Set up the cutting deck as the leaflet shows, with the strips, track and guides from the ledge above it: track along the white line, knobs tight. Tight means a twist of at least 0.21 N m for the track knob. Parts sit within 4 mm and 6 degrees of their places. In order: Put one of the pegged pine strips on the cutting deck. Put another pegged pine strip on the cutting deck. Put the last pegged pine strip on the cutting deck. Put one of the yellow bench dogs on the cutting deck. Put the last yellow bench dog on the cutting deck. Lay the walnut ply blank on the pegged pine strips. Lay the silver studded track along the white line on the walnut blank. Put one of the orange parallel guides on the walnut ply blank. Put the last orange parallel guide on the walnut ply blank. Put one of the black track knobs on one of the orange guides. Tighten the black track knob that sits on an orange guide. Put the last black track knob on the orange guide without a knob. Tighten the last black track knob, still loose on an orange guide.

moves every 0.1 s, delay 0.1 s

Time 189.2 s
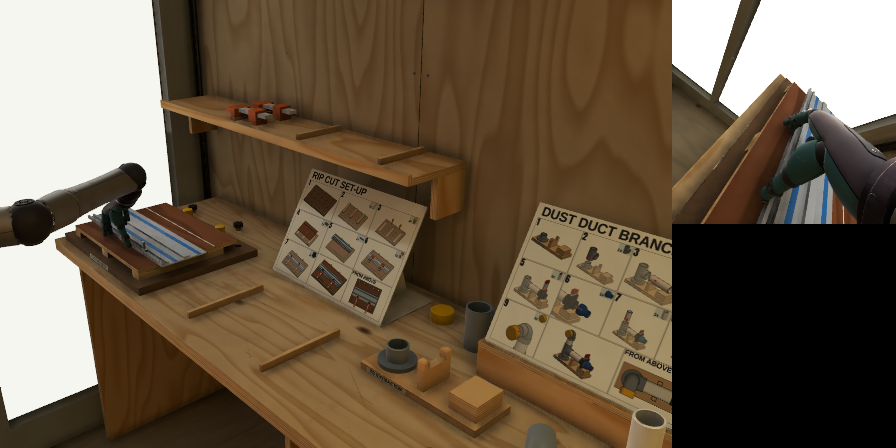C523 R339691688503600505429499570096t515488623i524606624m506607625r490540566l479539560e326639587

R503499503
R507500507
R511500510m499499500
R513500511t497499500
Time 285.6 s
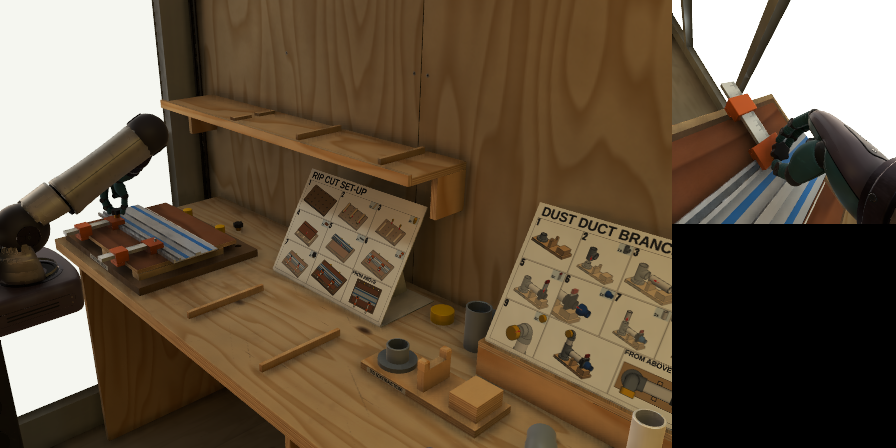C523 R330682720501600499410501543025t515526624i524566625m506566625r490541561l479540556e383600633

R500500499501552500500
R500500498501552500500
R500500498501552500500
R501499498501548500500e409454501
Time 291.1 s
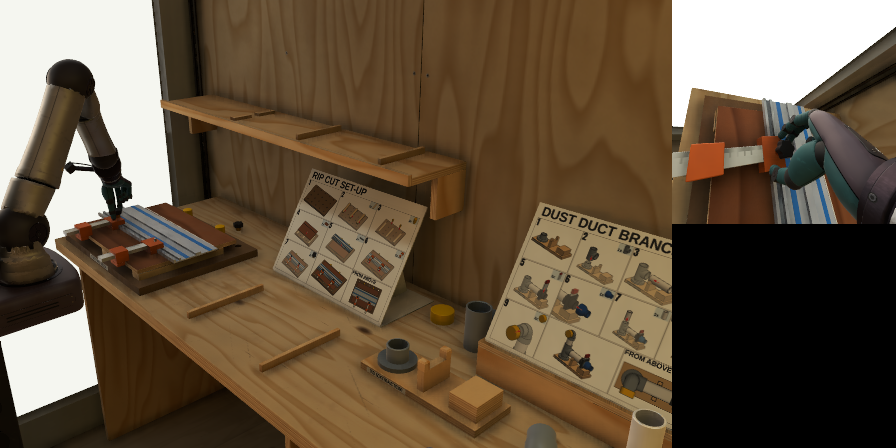C523 R329683718502600498481502598043t515518624i523576625m506576625r490540566l478539560e348571628

R504495501501445502500e595570501
R505495501501435502500e582582510
R506495502501428502500e558585523
R505496502501425502500
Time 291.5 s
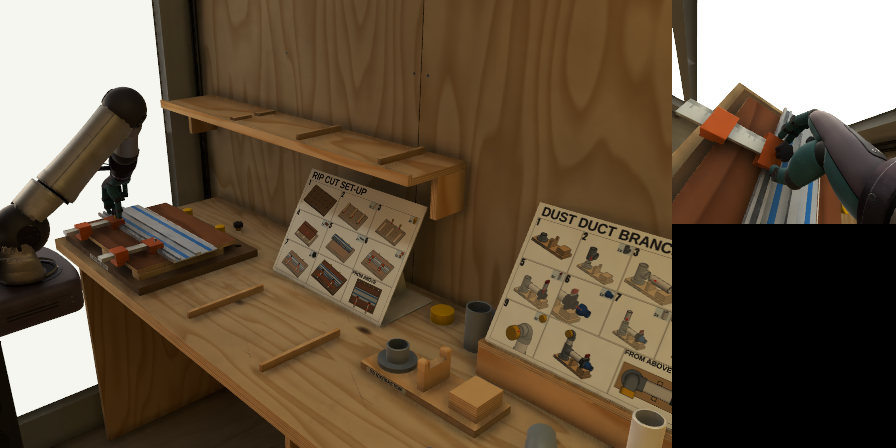C523 R329683719503600498432503573043t515518624i523576625m506576625r490540566l478539560e377589628

R504498502500424502500
R502499501499423502500t500501500i500499500
R500500499499423501500t501504500i500498500m500498500r500500498l501501499
R498500498498428501500t501500500i500499500m501500500r499500500l501500500
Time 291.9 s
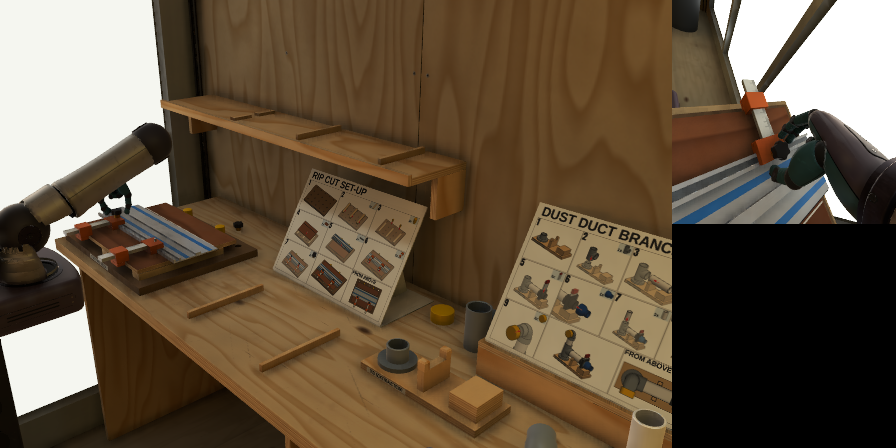C523 R330682720502600501400502501043t515518624i523576625m506576625r490540566l478539560e383611640

R497500497498448501500t500503500i500498500m500498500r500500499l501500499
Rt500500501i501500500m500499500r500500501l500500501
R500499497499488500500
Rt500499500
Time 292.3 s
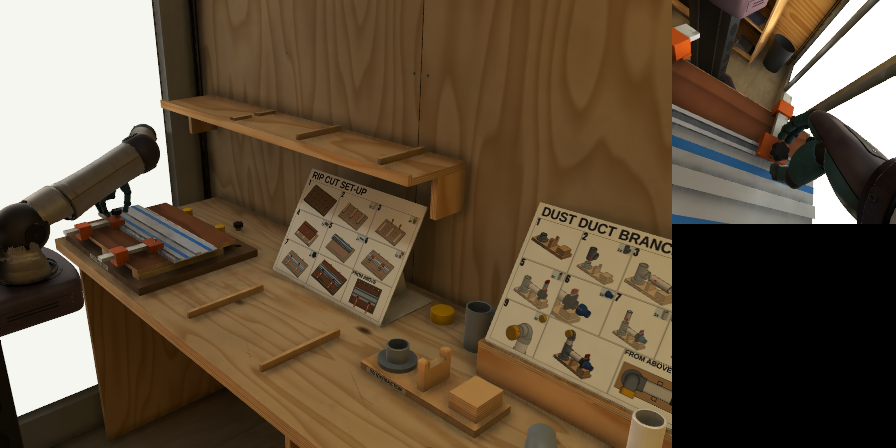C523 R329682720500600500419500441039t515520624i524574625m506574625r490540565l479539559e371619654

hold
hold
Rt500505500i499494500m500495500
Rt500505500
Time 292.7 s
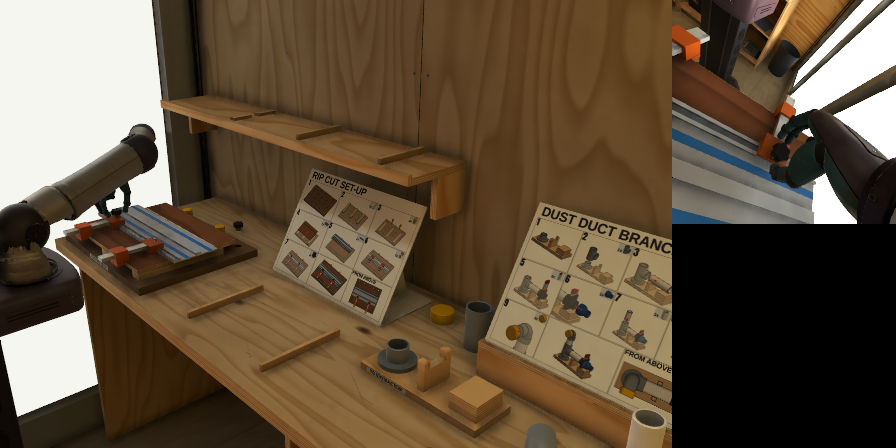C523 R329682720500600500421500439040t515519624i524575626m506574625r490540566l479539560e370620655

Ri500494500
Rt500504500i500494500m500495500
Rt500504500i500495500
Rt500499500i500494500m500495500
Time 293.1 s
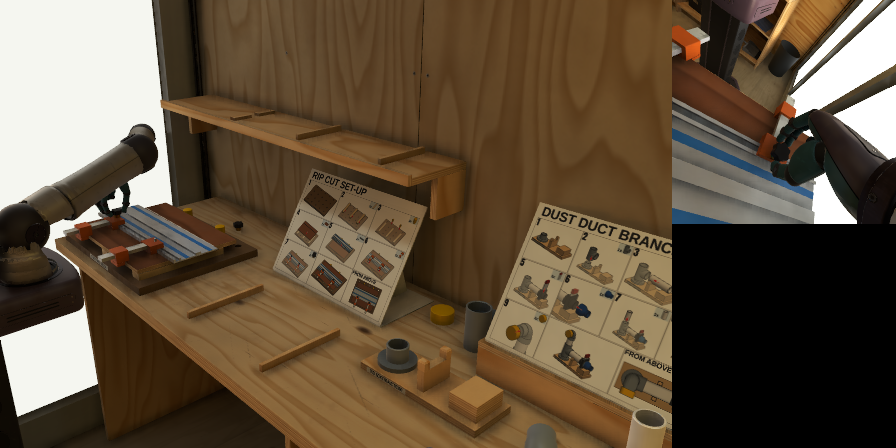C523 R329682720500600500421500439029t515524624i524567626m506569625r490540566l479539560e370620655

Ri500499500m500495500
Rt500504499i500497499m500499499l500500499
R501499499500504500500t500506499m500500499r500500498l500500498
R501499499500517500500m500500499r500500497l501500497
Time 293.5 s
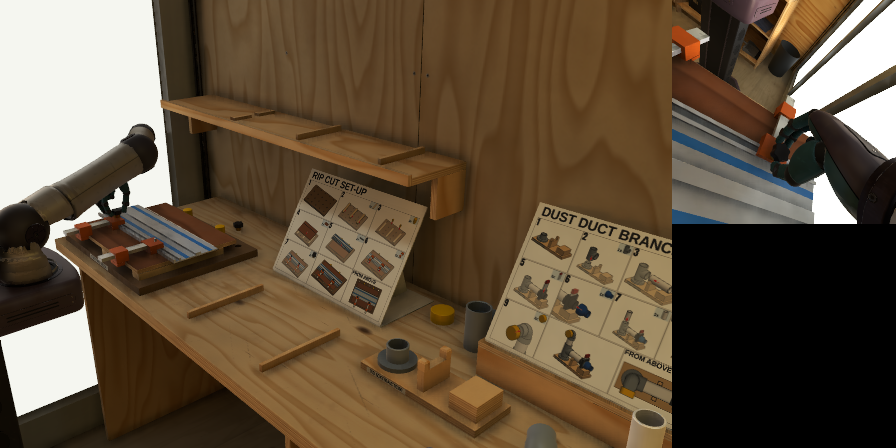C523 R329682720500600500421500439026t515524624i524565626m506565625r490540566l478539560e370620655

R501499499500533500500r500500497
R501499499500544500500i499497499m500498499r500501498l500501498e533486469
R501498499501550500500r500501498
R501498500501552500500t502503500
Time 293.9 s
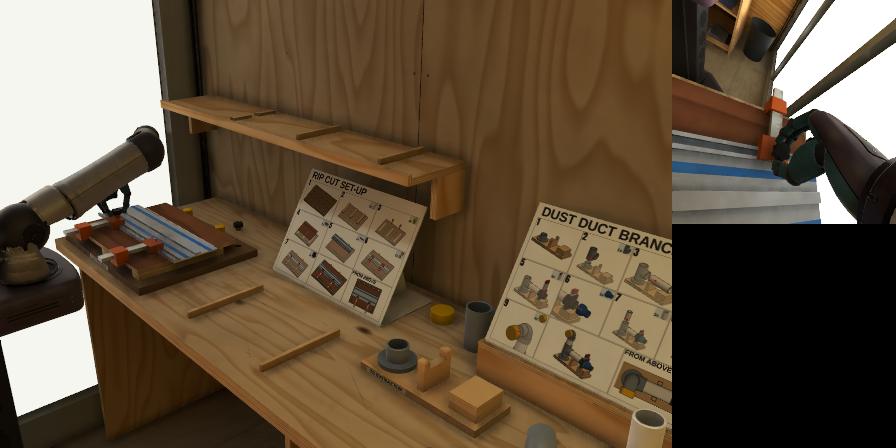C523 R330682720501600499405501468025t514526624i524565625m506567625r490541563l479540556e376617650

R501498500501553500500
R501498500501553500500
R501498499501553501500
R501498499501553501500
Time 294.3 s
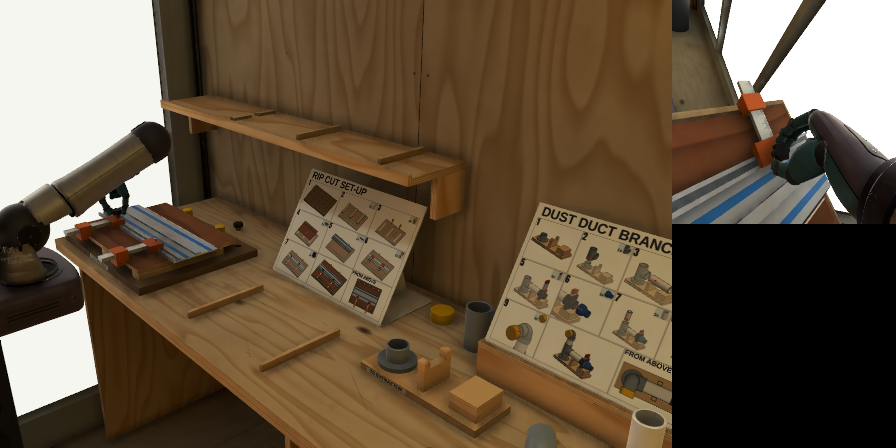C523 R330682720502600499403502523025t515525624i524565625m507567625r490541562l478540556e383608638

R501499499501553501500
R501499499501553500500
R500500499501553500500
R500500498501553500500
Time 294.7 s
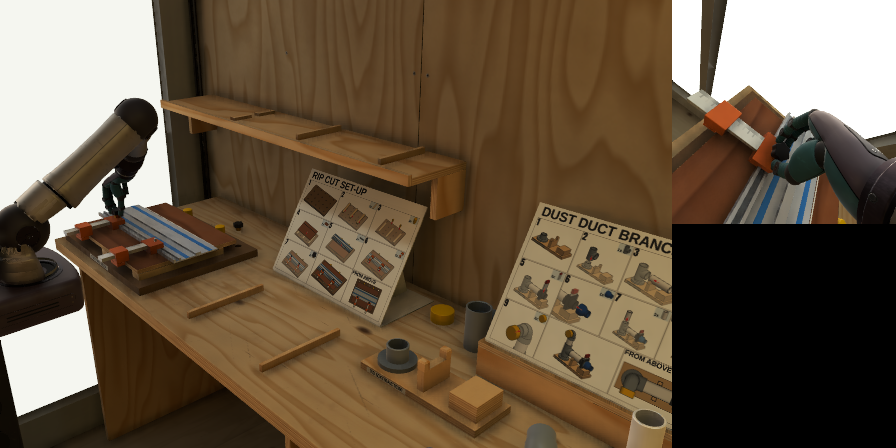C523 R330682720501600499437502577025t515525625i524565625m506566625r490541562l478540556e375587628

R500500498501552500500e412443499
R501499498501548500500
R501498499501543500500e407466503
R501497499501540499500e409477503
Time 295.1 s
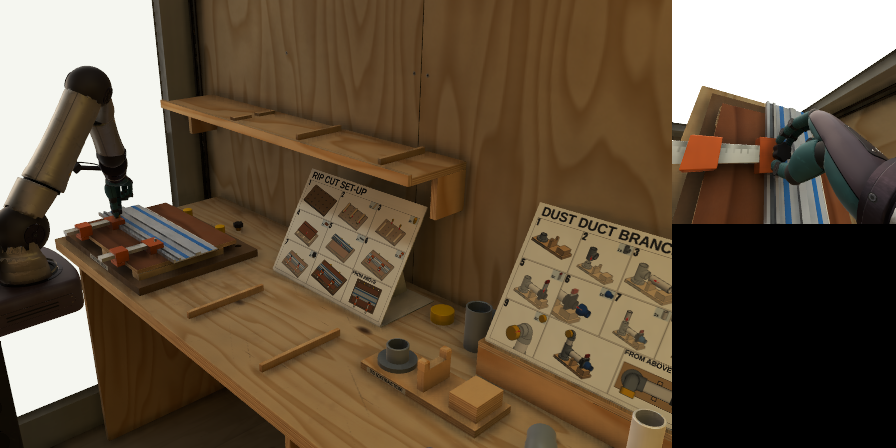C523 R330683720500600498485502599025t515525625i524565625m506566624r490541562l478540556e347571629

R501497499501538499500
R501497498501538499500e418494503
R501498498500540499500
R501498499500545499500
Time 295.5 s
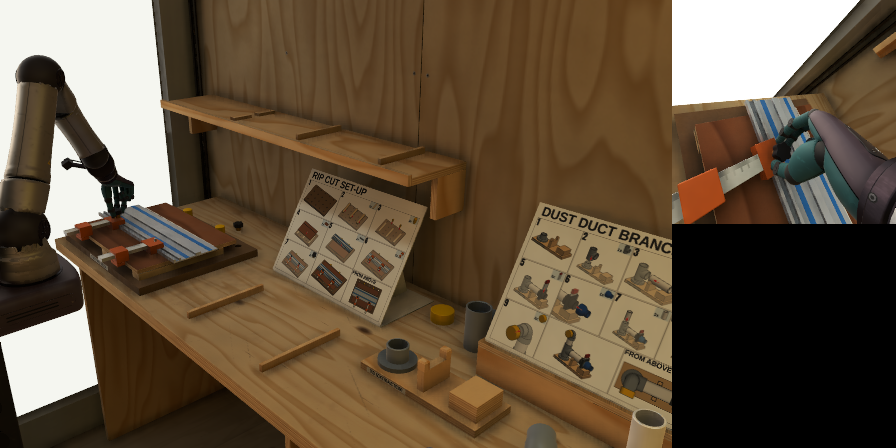C523 R330683720500600499521501598025t515526625i524565625m507566625r490541562l478540556e328568630

R500498499500549498500e430513506
R500498499501551498500
R500498499501552498500
R500498499501553498500
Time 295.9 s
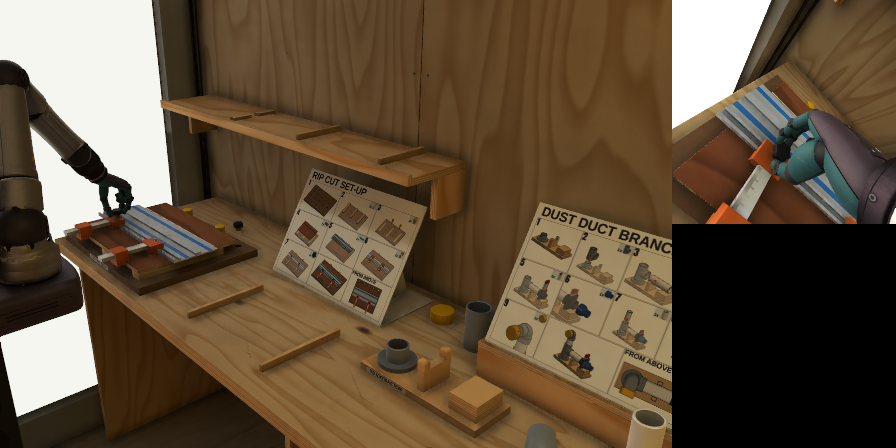C523 R330682720500600499567501575025t516525625i524565625m507566625r490541562l478540556e306571632

R500498499500553499500
R500499499500553499500
R499499499500552500500
R499499499500552500500
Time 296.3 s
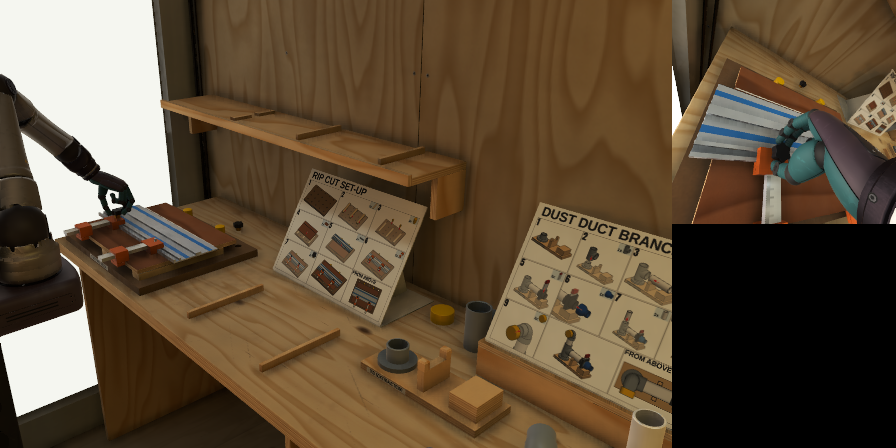C523 R330682720500600500597500526026t515524625i524565625m506566624r490541562l478540556e295578637

R499499499500552500500
R500500499500553500500
R500500499499552500500
R500500499499552500500
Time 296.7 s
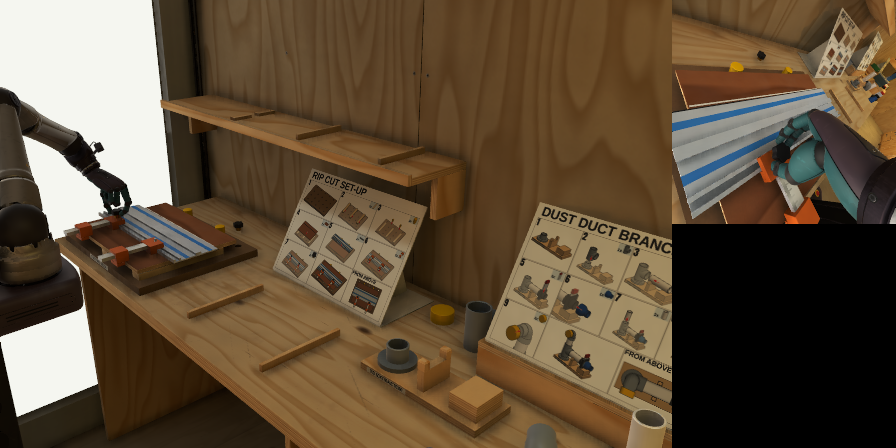C523 R330682720501600500595499470026t515525625i524565625m507566625r490541562l478540556e292588646

R500500499499544500500
R500500499500529501500
R499499498500514501500
R499499498
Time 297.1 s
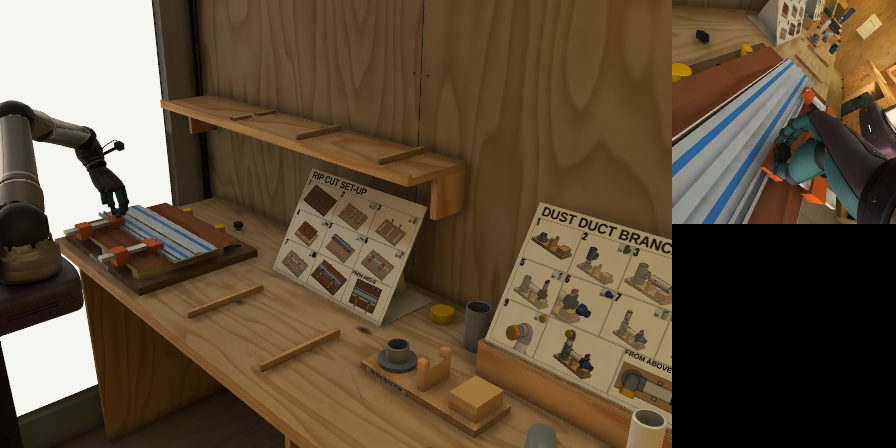C523 R330682720501600500573499432025t515525625i524565625m507567625r490541562l478540556e296598655

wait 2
Rt500503499i500499500m500498500
Rt500501500m500499500
Rt500499500i500501500m500501500
Rt500496500i500503500m500503500
Ri500503500m500503500
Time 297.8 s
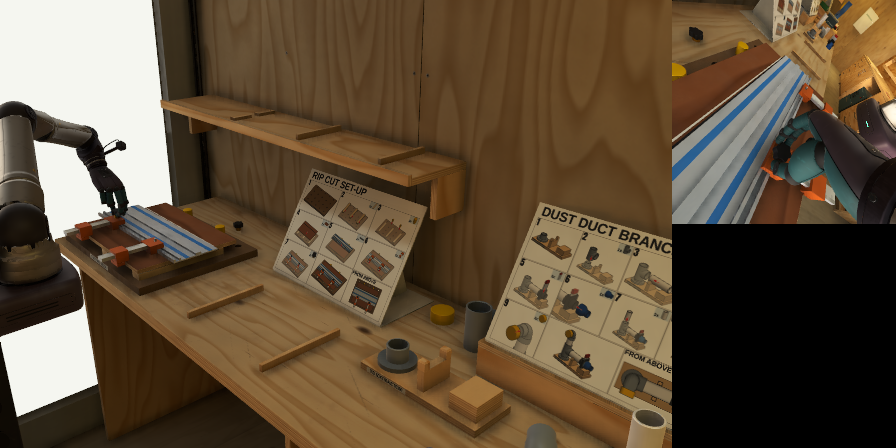C523 R330682720501600499572499430027t516525625i524566626m507568625r490541562l478540556e297599656

hold
Ri500503500r500500501l500500501
Rt500501500r500500502
R500499499500496500500t500496500i500507500m500505500l500500502
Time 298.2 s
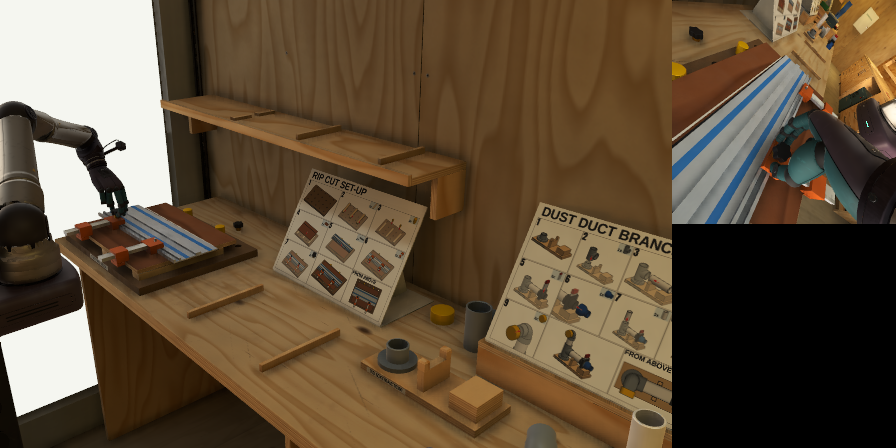C523 R330682720500600499572499430033t515522624i524569626m507570625r490541562l478540556e296599656

R498499499500477500500t500495500i500506500m500506500r500500502
R496499500500455500500r500500502
R495498499500437500500
R496498497500427500500r500499501l501499501
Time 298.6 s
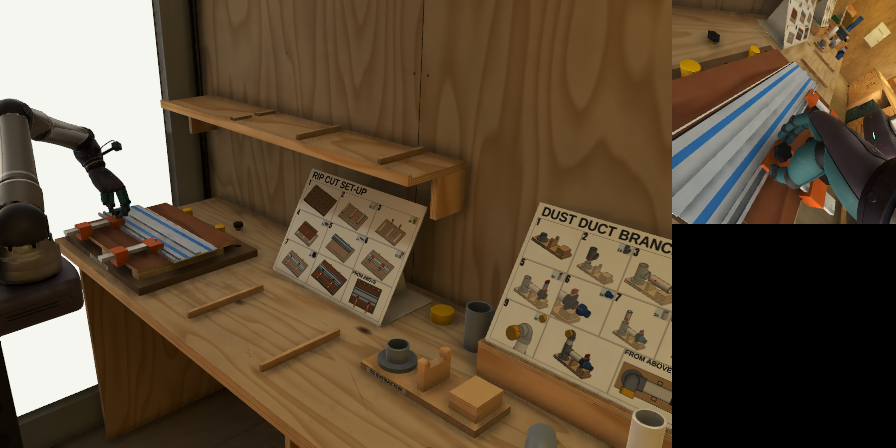C523 R330682721500600499583499445043t515518624i524575626m507576625r490541564l478540558e294596653

R497498496500424500500r500499501
R497499495500423500500
R497499495500423500500l500500501
R498499495500424500500
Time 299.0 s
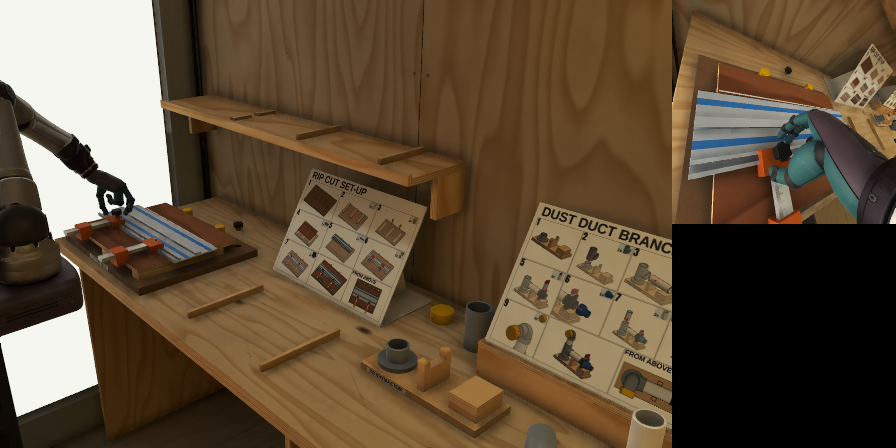C523 R329682720500600499598500520044t515517624i524576626m507576625r490540566l479539559e293581639

R499499495501430500500
R500499496501437501500
R500498496501444501500
R501498498501452501500
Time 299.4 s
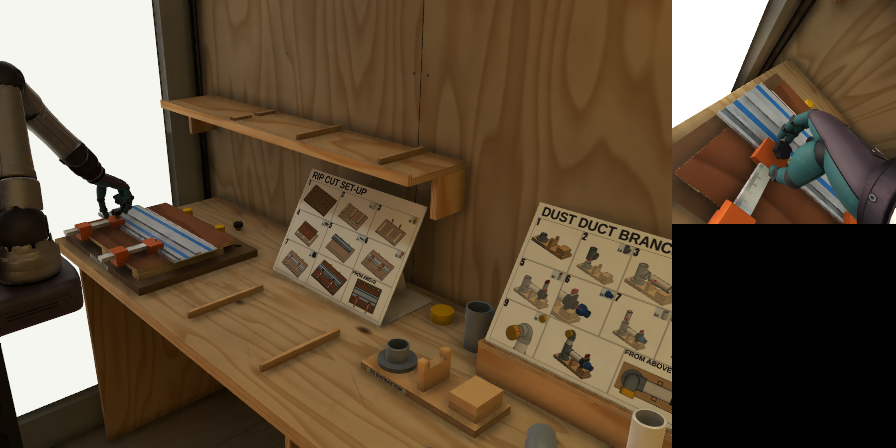C523 R329683719501600498556501583044t515517624i524576626m507576625r490540566l479539560e306570631

R501497498502457500500e578495495
R501496499502461500500e580502495
R502496499501463501500e584510495
R502496500501462501500
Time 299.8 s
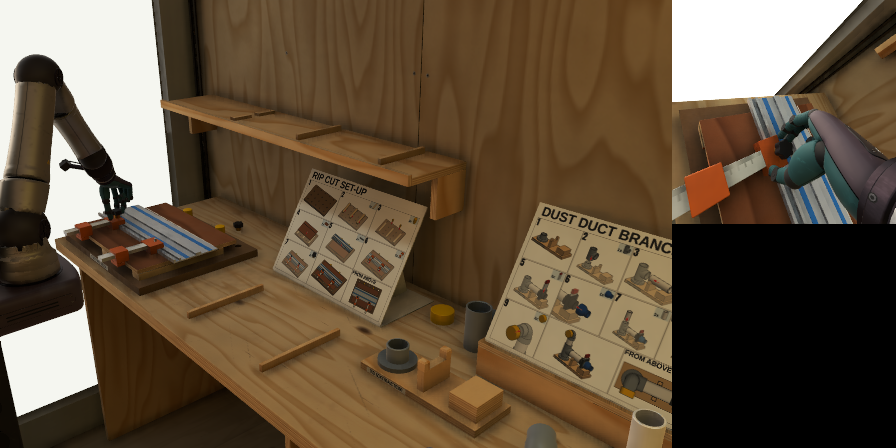C523 R329683718501600498510502599044t515517624i524576626m507576625r490540566l479539560e330568630

R502496500501459501500
R502495501501456502500e602545494
R503495501501450502500e602561496
R504494502501441502500e595580503
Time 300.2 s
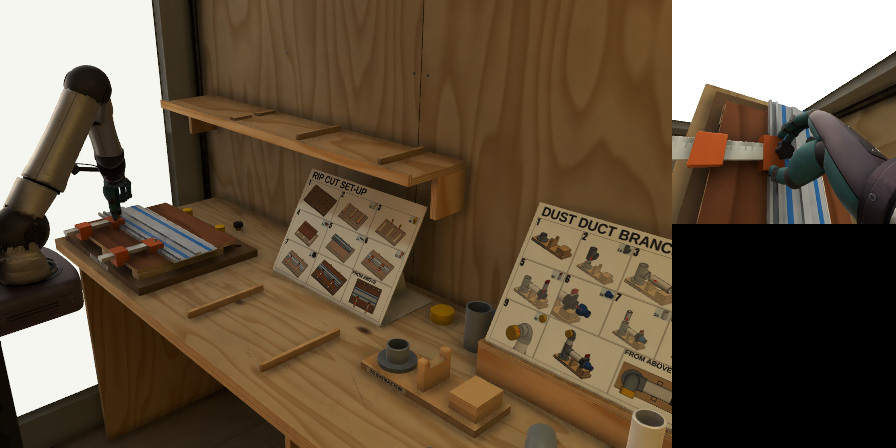C523 R329683718502600498467503594044t515517624i524576626m507576625r490540566l479539560e358575628

R505494502501433502500
R506495502501427502500
R505496502500425502500
R504498501500423502500
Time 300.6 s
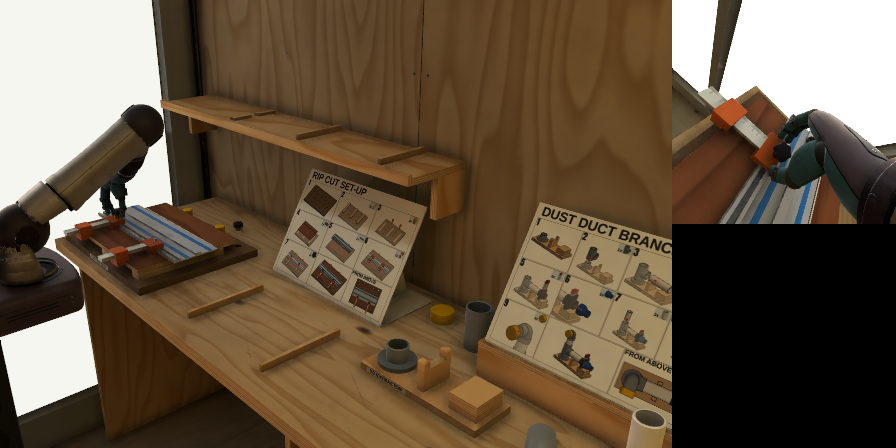C523 R330682719503600499411503545044t515517624i524576626m507576625r490540566l479539560e385605633

R501499500499423502500t500503500i499498500m500499500
R499500499498423502500t500504500m500498500r500501498l500500498
R497500498498433501500t500502500m500499500r500501500l501500500
R497500497498455501500m500499500r500500501
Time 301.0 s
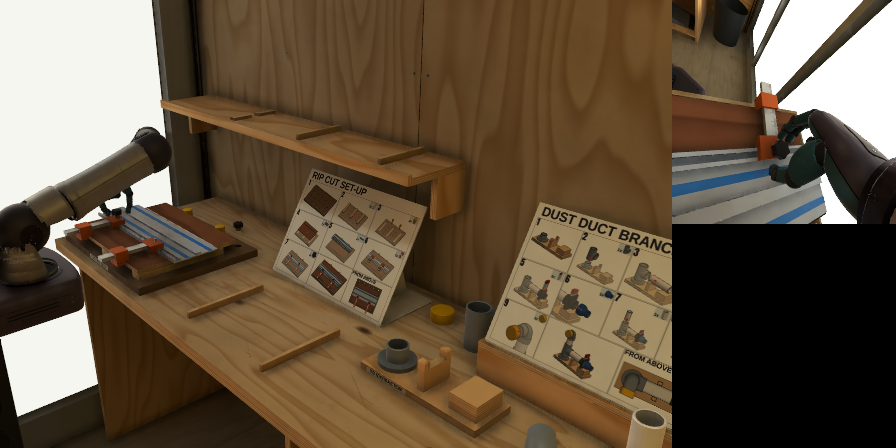C523 R330682720501600501403502474041t515519624i523574626m507575625r490540566l478539559e379617646

R499499497l500500501
R500498497499491500500
hold
hold
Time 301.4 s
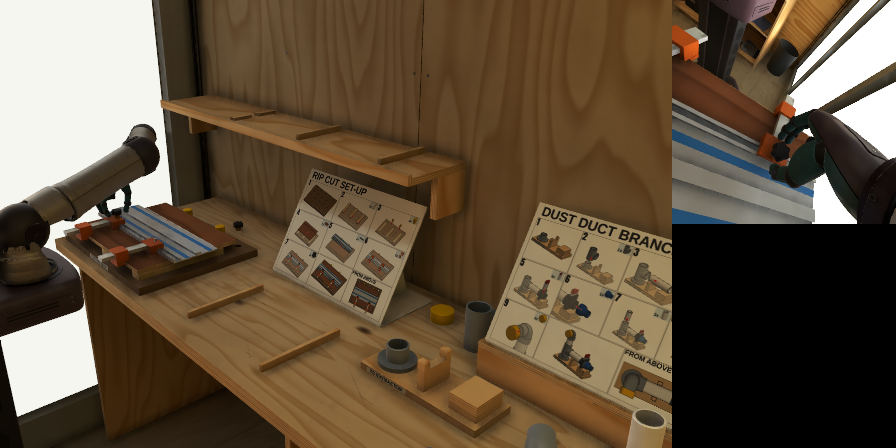C523 R330682720500600500421500439040t515519624i523574626m507575625r490540566l479539560e371621655

hold
R499500499
R499501499t500505500i500495500m500495500
hold
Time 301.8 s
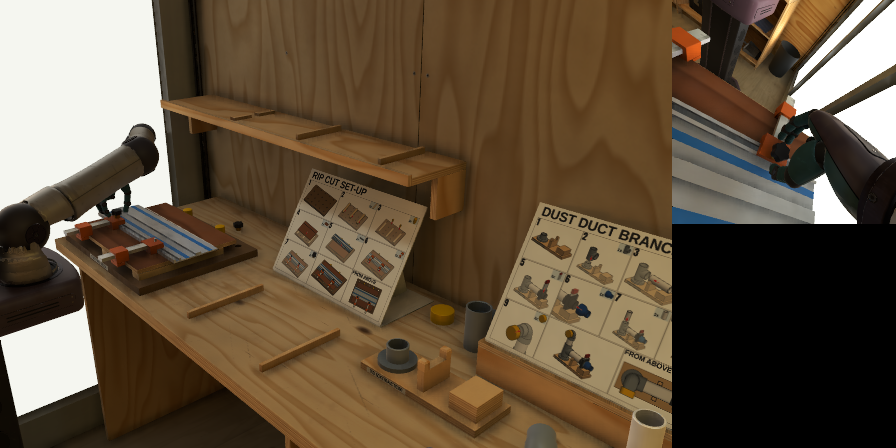C523 R330682720501600499421500439040t515519624i523574626m507574625r490540566l478539560e370621655

Rt500505500i500495500m500495500
R500500499t500504500i500494500m500495500
Rt499504500m500495500
Rt499505500i500494500m500495500
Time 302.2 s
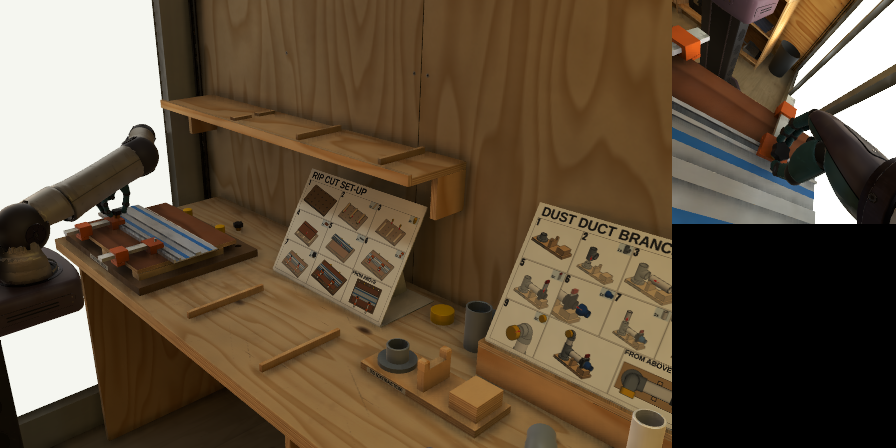C523 R329682720501600499421500439027t516525625i523567626m507567625r490540566l478539560e370622655

R500499499500503500500t500501500i500498500m500499500
R500499499501516500500t500504499i500497499m500499499r500500498l501500499e515499490
R500500499501531500500r500500497l501500498
R501499499501544500500l500500497
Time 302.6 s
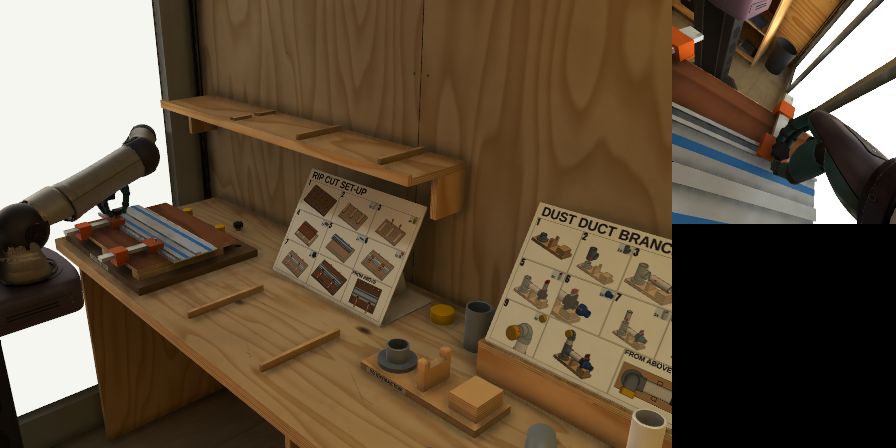C523 R329683720501600500414501449025t515526625i524566626m507566625r490540565l479539559e374621653

R501499499500550500500r500500497
R500499499500552501500
R500499499500553501500
R500499499501553501500e520468461
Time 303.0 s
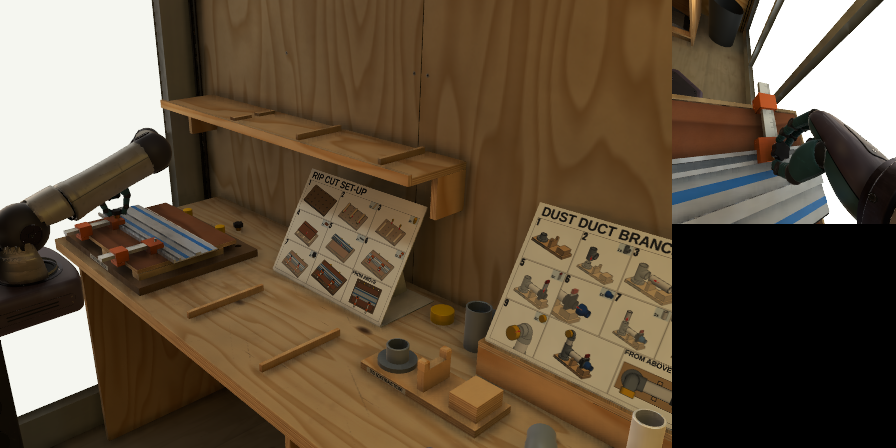C523 R329683720501600499400501494025t514526624i524566626m507566625r490540562l478539557e381616644

R500498499501553500500t502504499r500501499l501501499
R500499499501552500500
R500499499501552500500
R500499499501552501500
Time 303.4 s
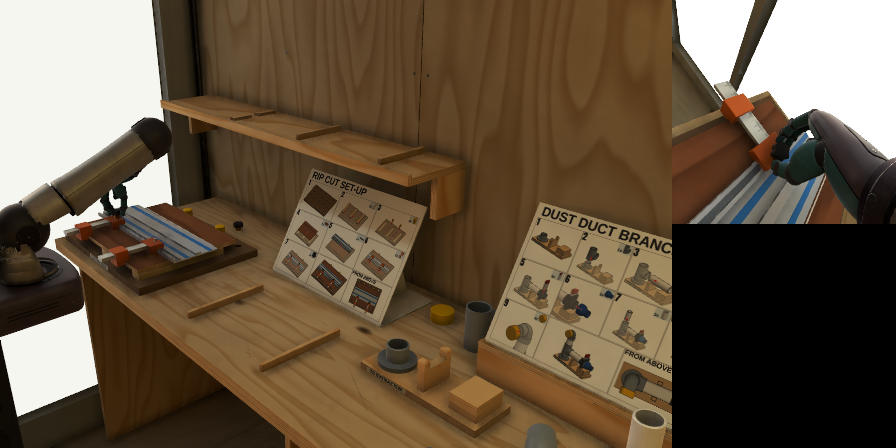C523 R330683720501600499417502555025t515525624i524566626m507566625r490541561l479540556e384600631

R499500498501552500500
R499500498501552500500
R499500498501552500500
R500499499502548500500e402447503
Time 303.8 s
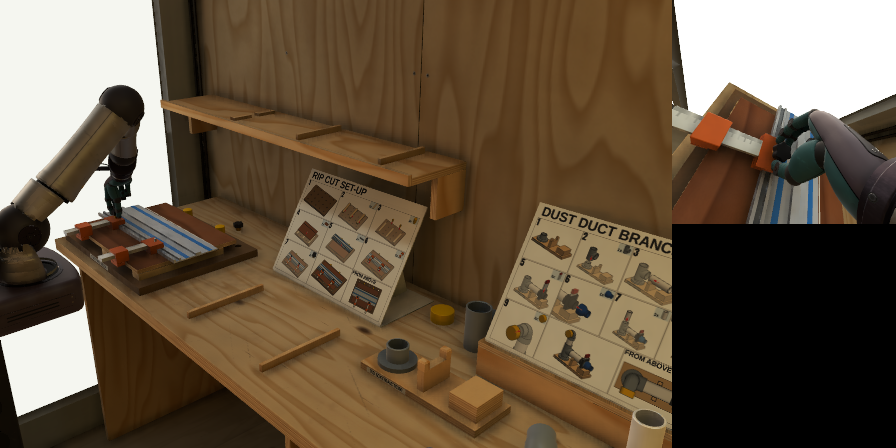C523 R329683720501600498453502588025t515525624i524565625m507566625r491541561l479540556e372585628

R500497499502544500500e402461504
R500497499502540500500e406474504
R500497500501539500500e409484504
R500497500501538499500e416492503
